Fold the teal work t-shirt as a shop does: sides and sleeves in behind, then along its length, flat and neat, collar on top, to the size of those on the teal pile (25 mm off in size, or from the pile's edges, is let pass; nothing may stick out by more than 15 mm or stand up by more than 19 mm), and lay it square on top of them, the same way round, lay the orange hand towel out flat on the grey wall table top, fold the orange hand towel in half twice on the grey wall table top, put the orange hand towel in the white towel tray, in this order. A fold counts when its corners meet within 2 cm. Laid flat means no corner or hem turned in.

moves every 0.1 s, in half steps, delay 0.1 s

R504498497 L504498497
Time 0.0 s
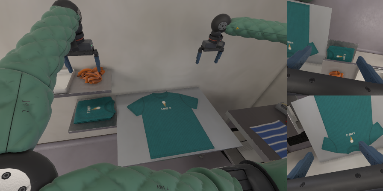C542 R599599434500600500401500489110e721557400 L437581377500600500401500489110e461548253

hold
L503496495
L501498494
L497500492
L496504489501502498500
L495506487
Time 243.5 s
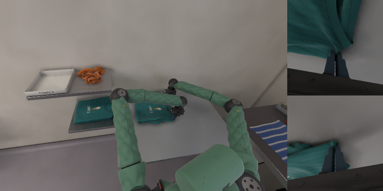C542 R568738494486599499598514511005e673677411 L574738433486599499598514511004e469641398

R555496501499500502500 L556496502499500502500e564516519
R556496502499500502500 L555498501501500503500e565514517
R557496501501500503500 L556498502501500503500e567516516
R557496501501500503500 L557498501499500502500e566520516
R556498502499500502500 L556496502499500502500e564520515
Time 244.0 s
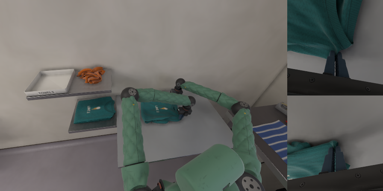C542 R583738494484599498598516511005e684678406 L589738434483599498598517511004e485642401

R556498502499500502500 L556496502e565520513
R558498503 L556498502
R557498501 L557498501
R557496501 L556496502
R556496502 L556496502e565520507
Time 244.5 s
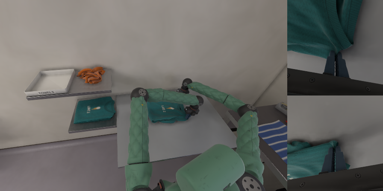C542 R599738495482598498598518511005e693679401 L605738435482598498598518511004e499645403

R556496502 L557498501
R559496501 L559498501
R559498501 L556498502
R556498502 L556496502e566522500
R556496502 L556496502
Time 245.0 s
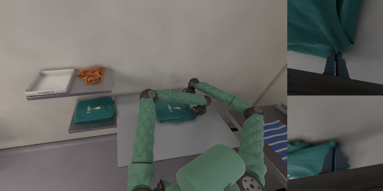C542 R614738496482598498598518511005e701679396 L620738436482598498598518511004e514648403

R559496501 L559496501
R556496502e514506489 L557498501
R550496502e511506492 L550498502
R538494500e503508499 L539498501
R527498499e500508500 L527498499
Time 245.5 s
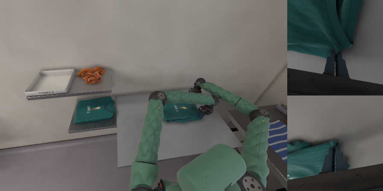C542 R629738497482598498598518511005e707679391 L635738437482598498598518511004e528651402

R520496500 L519496498
R510496498 L510496498
hold
hold
L499496497
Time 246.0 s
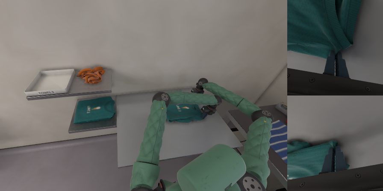C542 R633738497483598498598517511005e708679390 L639738437483598498598517511004e530652401

hold
L499496497
R496494498
L497494496
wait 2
L499498497
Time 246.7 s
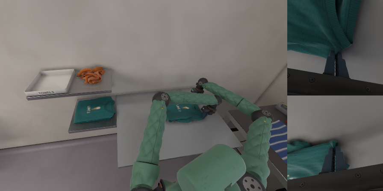C542 R632738497483598498598517511005e708679390 L639738437483598498598517511004e530651401

hold
R495492497 L495492497
R488484497 L488484497
R478472494 L478474494
R470464493501500498500 L470466493501500498500e484490501
R461454493 L463456494e471482500
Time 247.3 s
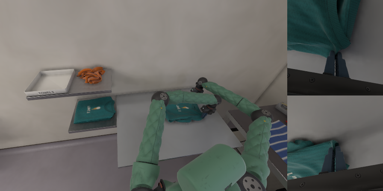C542 R630735497483598498598517511005e707677391 L636735437483599498598517511004e526648401

R454444494500500496500 L454444494501500498500e462478500
R451438492 L449440491499500497500e453480500
R449438491500500496500 L449438491500500496500e452480499
R451438492 L451438490500500496500e452482499
R451438492502500496500 L451438490e453482497
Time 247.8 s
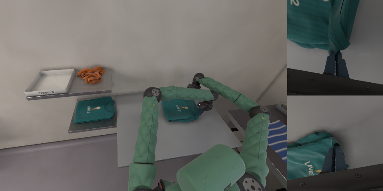C542 R618721496486599498598514511005e700670395 L624721435486599499598514511004e511638400

R451438492502500496500 L449438491499500497500e453480496
R449438491500500496500 L449440491500500496500e450482494
R444438491500500496500 L447440490500500496500e448482493
R444438491 L445440490500500496500
R445440490502500496500 L445440490
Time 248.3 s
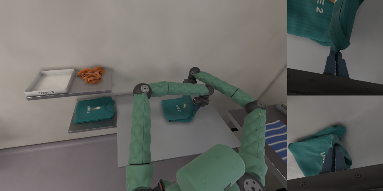C542 R604705494489599498599511511005e692662400 L611706433490599499599511511004e495630397

R447440490502500496500 L445440490500500496500
R444442491501500494500 L445442490500500496500e448488489
R444444491 L444444491500500496500e450484485
R443446491500500496500 L445446490500500496500
R444444491500500496500 L445444490
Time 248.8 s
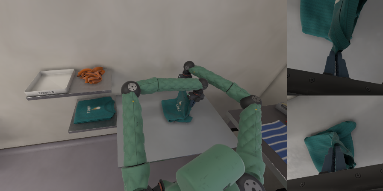C542 R590691492493600499599507511005e681654404 L597691431494600500599506511004e478623392

R443444491503500495500 L443446491500500496500
R441446490502500496500 L441444490e446492483
R441446490500500496500 L441446490502500496500e449490481
R443446491500500496500 L443446489e451494481
R441448490502500496500 L441448490499500497500e450500483
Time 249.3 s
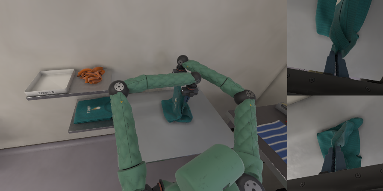C542 R575677490497600499599503511005e667646408 L582677430497600501599503511004e463619386

R440448491502500496500 L441448490499500497500e449498481
R438446491 L438448491500500496500e448500480
R439448489502500496500 L439450489e450502479
R443452489 L443452489499500497500e456504481
R451460490501500498500 L453460491e465504486
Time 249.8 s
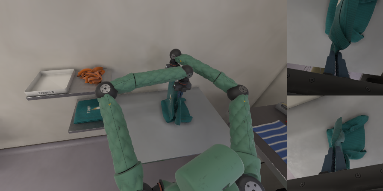C542 R559664488500600500599500511005e653638409 L566665428500600500599500511004e448616378

R463468494501500498500 L463466494501500498500
R473476496 L474476494
R484484497 L482484496
hold
hold
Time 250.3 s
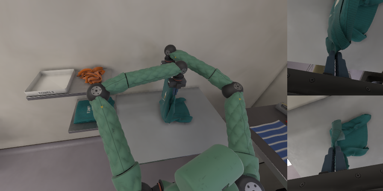C542 R552658488501600500599499511005e646635410 L558658427501600501599499511004e443616375

hold
hold
hold
L502498496
R502496496
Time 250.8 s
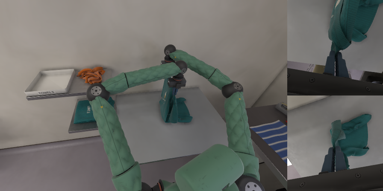C542 R552658487501600500599499511005e647635410 L558658427501600501599499511004e443615375

hold
hold
hold
hold
hold
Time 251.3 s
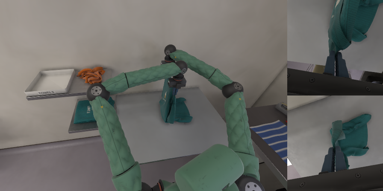C542 R552658487501600500599499511005e647635410 L559659427501600501599499511004e443615375

hold
hold
hold
hold
hold
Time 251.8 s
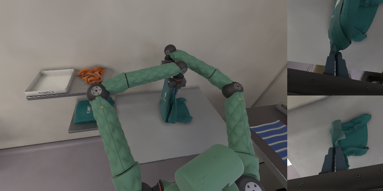C542 R552658487501600500599499511005e647635410 L559659427501600501599499511004e443615375

hold
hold
hold
hold
R490500498 L491500496
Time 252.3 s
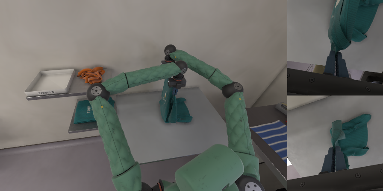C542 R552658487501600500599499511005e647635410 L559659427501600501599499511004e443615375

R480504495499500497500 L481504493499500497500
R468510494500500496500 L468508494e470522497
R457512493 L457512493500500496500e462522491
R445518490502500496500 L447516490
R441520490502500496500 L439522489502500496500
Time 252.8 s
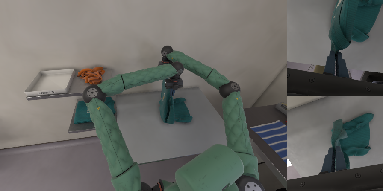C542 R545661487503600500599497511005e640635411 L551661426503600500599497511004e434619372

R436526490501500494500e431510510 L437526488500500496500
R438528491 L436526490501500494500e441538479
R439528489502500496500 L441528490e444536478
R441530490502500496500 L442530488500500496500e446540479
R443532491502500496500 L443532489500500496500
